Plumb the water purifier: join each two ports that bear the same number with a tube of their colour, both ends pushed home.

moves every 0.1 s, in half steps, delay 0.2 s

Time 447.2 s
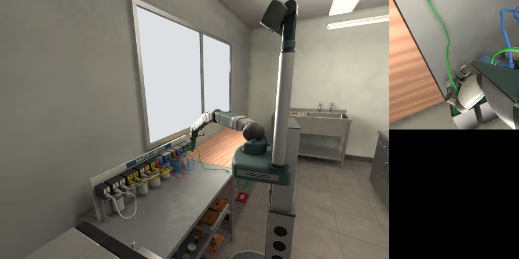C514 R489643662491552585477582448001t520536606i519558607m506545563e535553563

R480496513
R481494515
R482492516
R483490518
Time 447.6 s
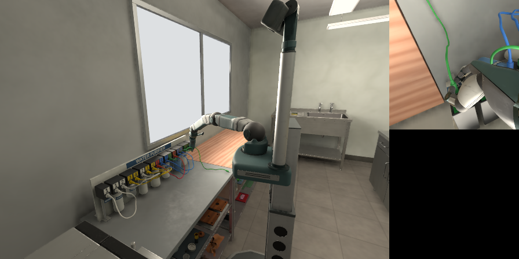C514 R488643662491554583480581445000t522536604i519559607m506545563e535559563

R486490518
R493494511
R495496506
R496496501
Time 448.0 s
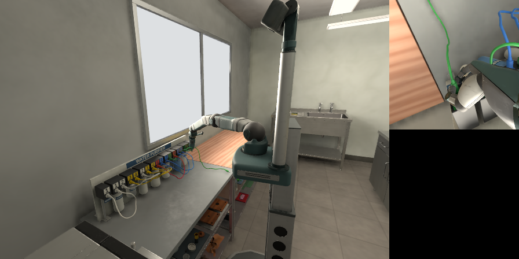C514 R487643663491554584480581445000t522537604i519560607m506545563e535560563

R498498497
R501498494
R505500494
R505500494
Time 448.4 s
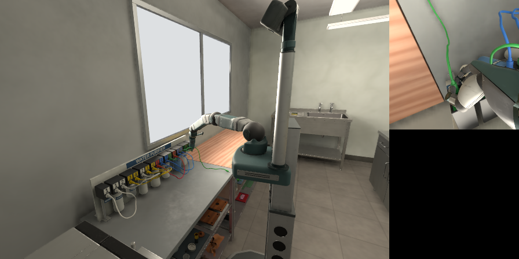C514 R488643663491554584480581446000t521537605i519559607m506545563e535556563

hold
hold
hold
R500500497t500510494i501490494
R499500498t501500500i500499500
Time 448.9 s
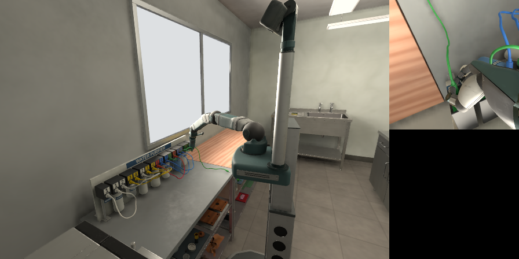C514 R488643662491553584479582446001t520537605i519559608m506545563e535555563

Rt500498500i500502500
R497500500t500496501i500504500
R497500500t499491501i500509499m500499503
R496498495t498491501i499509500m500499506
